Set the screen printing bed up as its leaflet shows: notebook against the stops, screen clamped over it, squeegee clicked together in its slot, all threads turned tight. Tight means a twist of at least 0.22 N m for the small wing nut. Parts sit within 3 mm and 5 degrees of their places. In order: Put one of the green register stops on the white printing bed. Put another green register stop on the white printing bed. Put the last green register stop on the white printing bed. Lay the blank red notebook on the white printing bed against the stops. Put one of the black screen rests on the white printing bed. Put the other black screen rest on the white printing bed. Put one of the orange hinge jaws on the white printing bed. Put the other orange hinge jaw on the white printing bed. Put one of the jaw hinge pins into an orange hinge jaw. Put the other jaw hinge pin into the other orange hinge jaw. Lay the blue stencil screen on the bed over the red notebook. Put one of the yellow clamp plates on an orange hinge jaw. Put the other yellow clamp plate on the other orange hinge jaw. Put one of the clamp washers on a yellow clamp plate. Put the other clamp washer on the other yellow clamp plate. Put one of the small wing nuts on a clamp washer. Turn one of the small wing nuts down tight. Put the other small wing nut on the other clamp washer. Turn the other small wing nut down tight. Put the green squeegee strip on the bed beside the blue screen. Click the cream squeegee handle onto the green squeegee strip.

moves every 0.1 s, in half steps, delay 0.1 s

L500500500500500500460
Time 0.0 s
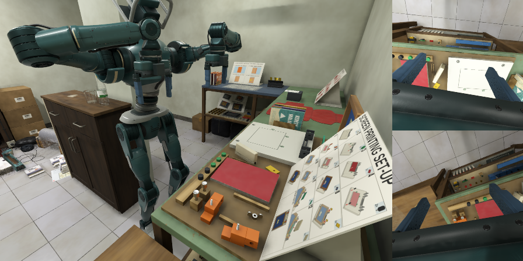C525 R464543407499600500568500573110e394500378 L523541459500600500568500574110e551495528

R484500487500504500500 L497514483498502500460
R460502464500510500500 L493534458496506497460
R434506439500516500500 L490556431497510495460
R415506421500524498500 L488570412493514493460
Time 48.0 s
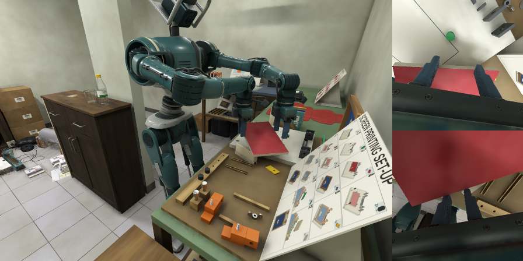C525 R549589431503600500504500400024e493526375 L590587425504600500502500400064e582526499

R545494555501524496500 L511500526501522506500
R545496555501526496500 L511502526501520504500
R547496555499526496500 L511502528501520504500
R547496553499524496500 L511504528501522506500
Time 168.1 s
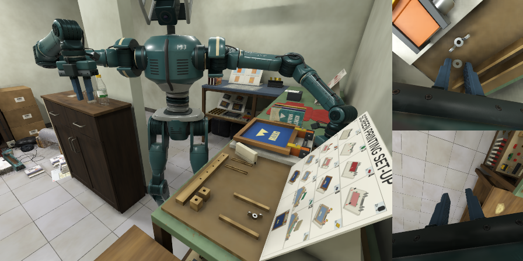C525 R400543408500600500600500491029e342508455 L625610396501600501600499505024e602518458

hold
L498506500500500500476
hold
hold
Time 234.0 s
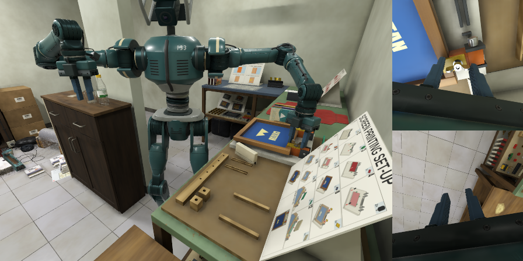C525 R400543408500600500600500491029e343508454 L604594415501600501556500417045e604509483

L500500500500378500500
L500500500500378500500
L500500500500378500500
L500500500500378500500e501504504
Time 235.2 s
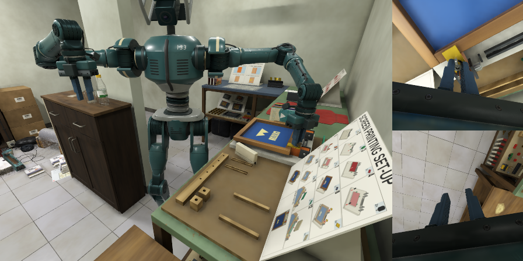C525 R400543408500600500600500491029e343508454 L604594415502600501599498511012e604509483

L500500500500622500500
L500500500500620500500e500502498
L498500500500620500500
L498500500500622500500
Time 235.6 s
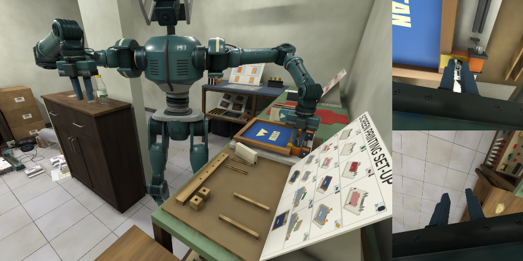C525 R400543408500600500600500491029e343508454 L604594415501600501570500429012e604509483

L498500500500622500500
L500500500500622500500e501504504
L500500500500622500500
L500500500500620500500
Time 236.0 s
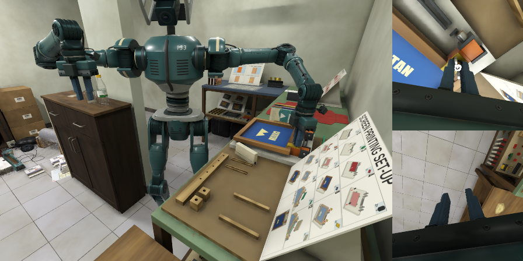C525 R400543408500600500600500491029e343508454 L604594415501600501499501400012e604509483

L500500500500594500500
L500500500500546500500
hold
hold
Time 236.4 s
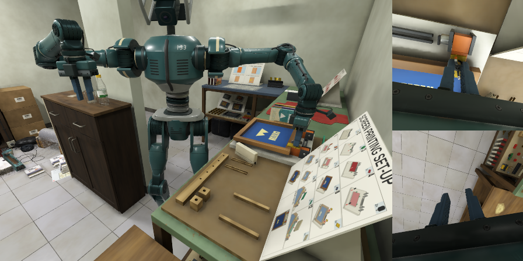C525 R400543408500600500600500491029e343508454 L604594414501600501438501421012e604509483

L500500502500450500533
L500500502500400500500
L500500500500380500500e501506504
L500500498500380500500
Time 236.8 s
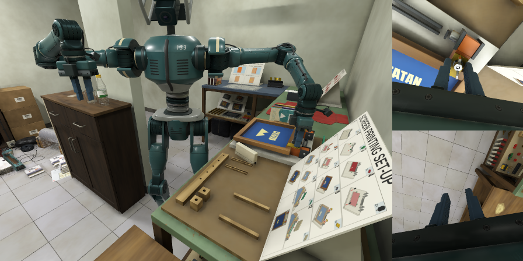C525 R400543408500600500600500491029e343508454 L604594415501600501481501402029e604509483

L500500498500380500500
L500500502500378500500
L500500500500378500500
L500500500500378500500
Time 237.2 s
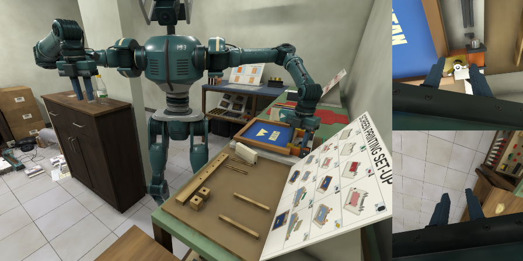C525 R400543408500600500600500491029e343508454 L604594415502600501564499424045e604509483

L500500500500378502500e500504500
L500500500500380502500
L500500500500380500500
L500500500502380500460
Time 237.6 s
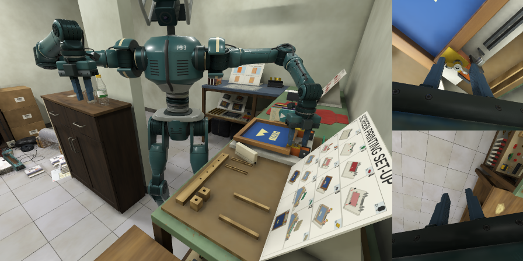C525 R400543408500600500600500491029e343509454 L604594415501600500600499503045e604509483

L500500500500380500460e502506502
L500500500500394500460
L500500500500478500466
L500500500500568500500
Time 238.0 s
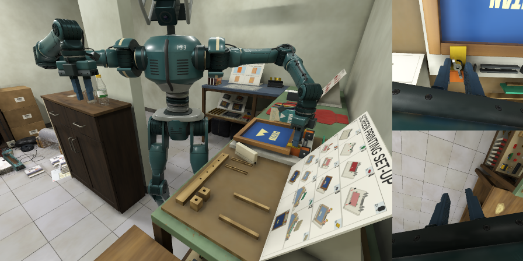C525 R400543408500600500600500491029e343508454 L604594415501600501570498571020e604510483

L500500500500612500500
L500500500500622500500
L500500500500622500500e500502500
L500500500500622500500
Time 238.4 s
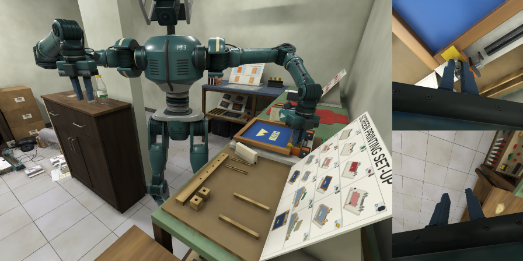C525 R400543408500600500600500491029e343508454 L604594415501600501600499499012e604509483

L500500500500620500500
L500500500500622500500
L500500500500622500500e501504504
L500500500500620500500
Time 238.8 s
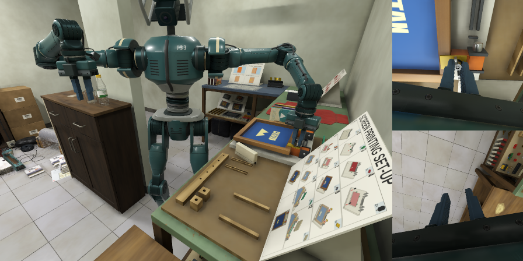C525 R400543408500600500600500491029e343508454 L604594415501600501561500421012e604509483

L500500500500620500500
L500500500500620500500
L500500500500622500500
L500500500500622500500
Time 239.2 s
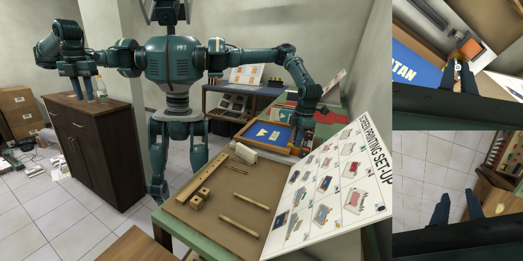C525 R400543408500600500600500491029e343508454 L604594415501600501477501403012e604509483

L500500500500620500500e501504504
L500500500500604500500
L500500500500522500500
L500500500500432500533
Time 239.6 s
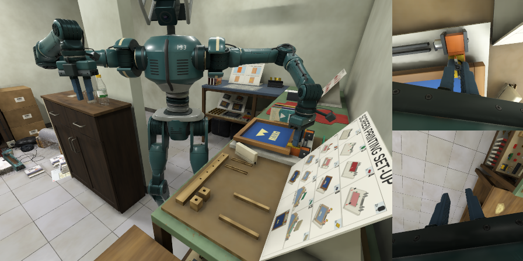C525 R400543408500600500600500491029e343508454 L604594415501600501416502446012e604509483

L500500500500388500500
L500500500500380500500
L500500500500378500500e500502500
L500500500500378500500
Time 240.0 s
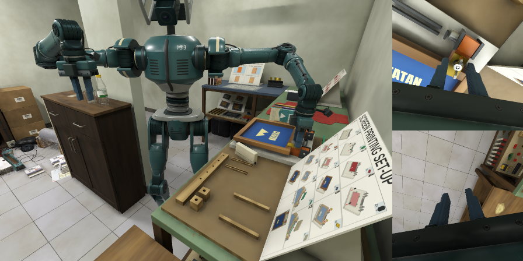C525 R400543408500600500600500491029e343508454 L604594415501600501469501405032e604509483

L500500500500378500500
L500500500500378500500e501504504
L500500500500378500500
L500500500500380500500
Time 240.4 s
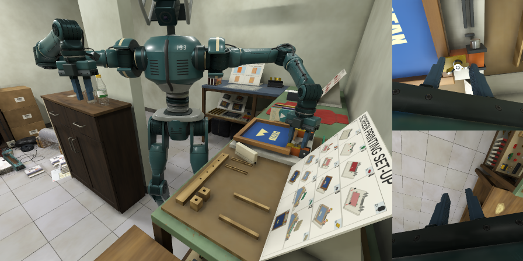C525 R400543408500600500600500491029e343508454 L604594415501600501556500417045e604509483

L500500500500380500500
L498500498500380500500
L500500500500380502500e500502500
L500500500500380502460
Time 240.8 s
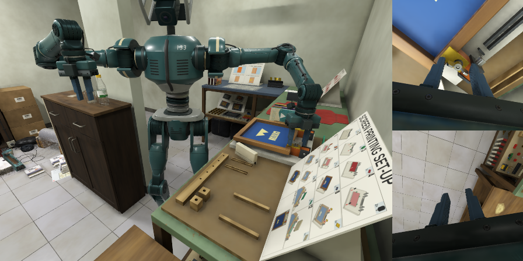C525 R400543408500600500600500491029e343508454 L604594414502600501600498503045e604509483

L500498500500378500460
L500500500500396500460e501504504
L500500500500478500466
L500500500500566500500
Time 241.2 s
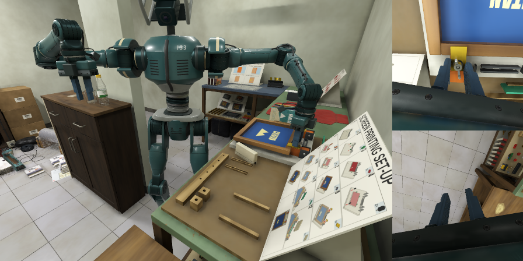C525 R400543408500600500600500491029e343508454 L604594414501600500570499571020e604509483

L500502502500612500500
L500502500500620500500
L500502500500622500500
L500500500500622500500e500502498
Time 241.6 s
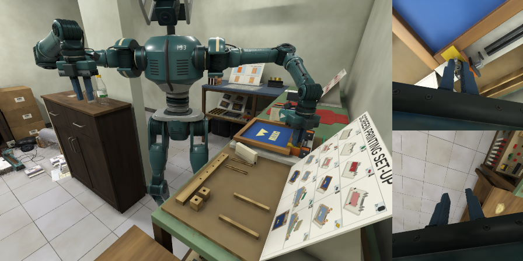C525 R400543408500600500600500491029e343508454 L604594415501600501599499511012e604509483

L500502500500624500500
L500502500500622500500
L500502500500620500500
L500502500500620500500e501504504
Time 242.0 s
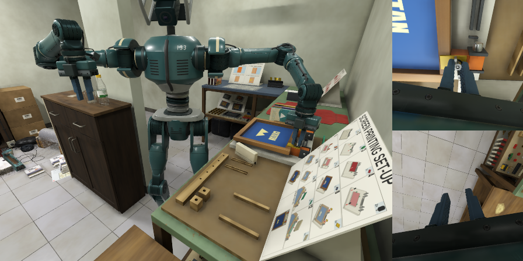C525 R400543408500600500600500491029e343508454 L604594415501600501570500429012e604509483

L500502500500622500500
L500502500500622500500
L500502500498620500500
L500502500498614500500
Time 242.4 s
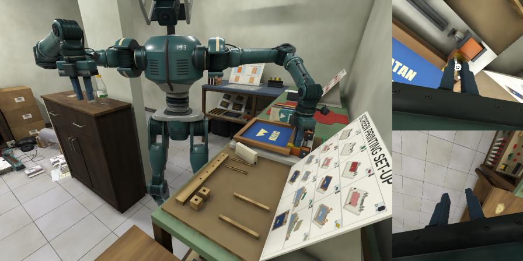C525 R400543408500600500600500491029e343508454 L604594415501600501478501403012e604509483

L500500500500574500500
L500500500500526500500
hold
hold
